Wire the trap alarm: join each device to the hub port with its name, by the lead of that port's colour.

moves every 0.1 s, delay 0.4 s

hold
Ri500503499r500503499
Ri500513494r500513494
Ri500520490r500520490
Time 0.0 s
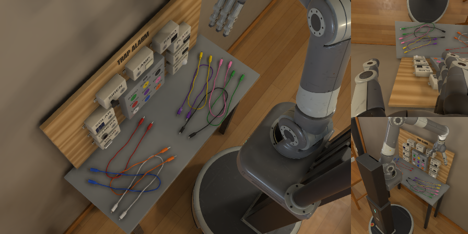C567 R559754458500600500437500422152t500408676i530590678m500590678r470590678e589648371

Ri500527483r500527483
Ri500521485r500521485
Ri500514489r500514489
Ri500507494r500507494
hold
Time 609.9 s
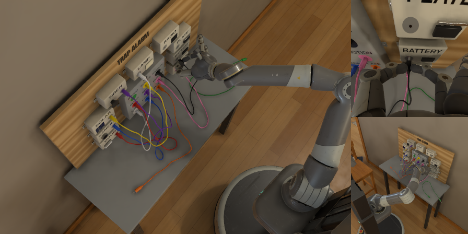C567 R517829451435555553563501577005t500484659i530626655m500512661r470626655e657773393

R495513502
R493510504
R492505504
R494501505
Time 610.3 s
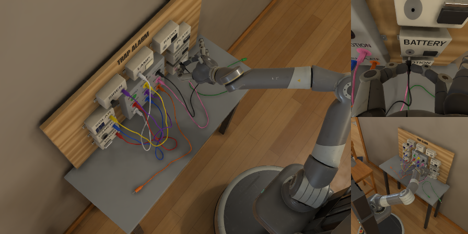C567 R518834449435555553563500577005t500484659i530626655m500512661r470626655e658773393

hold
hold
hold
hold
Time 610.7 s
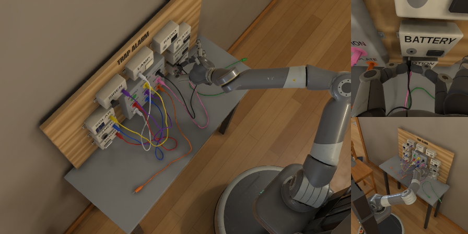C567 R515838451435555553563501577005t500484659i530626655m500512661r470626655e655777397

hold
R500497500
R500496500
R500495500
R500495499
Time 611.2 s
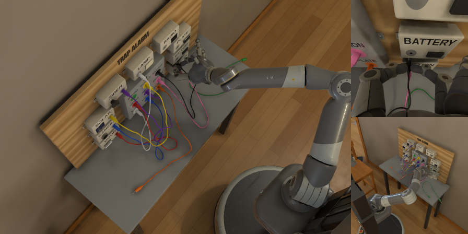C567 R515837451435555553563500577005t500484659i530626655m500512661r470626655e654777397

R501494499
R501495499
R501496500
R500497500
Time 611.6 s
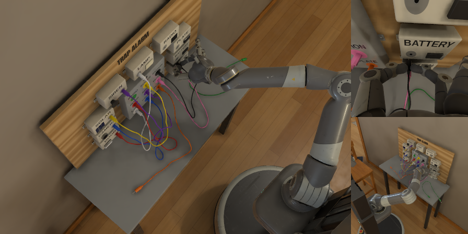C567 R515836451435555553563500577005t500484659i530626655m500512661r470626655e654776397

R500497499
hold
hold
hold
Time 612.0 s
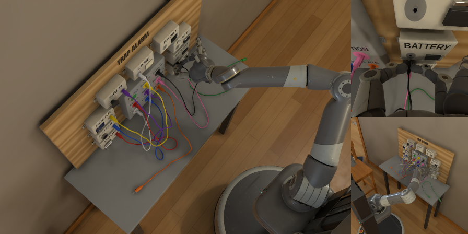C567 R515834451435555553563501577005t500483659i530626655m500512661r470626655e655775395

hold
hold
hold
hold
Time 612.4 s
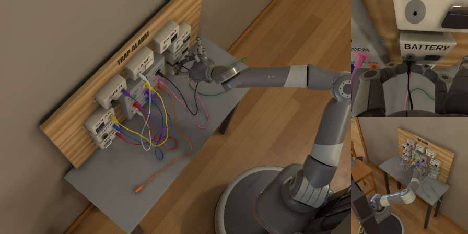C567 R515833451435555553563500577005t500483659i530626655m500512661r470626655e655774395

hold
hold
R503499498
R506499496e507501498
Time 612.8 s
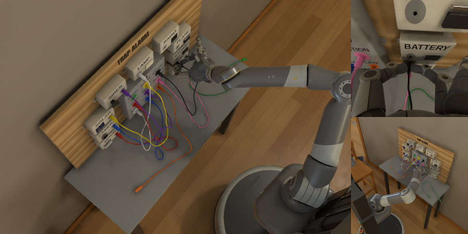C567 R515833451435555553563500577005t500483659i530626655m500512661r470626655e655774395

R508496494
R508494495
R506490497
R503488500
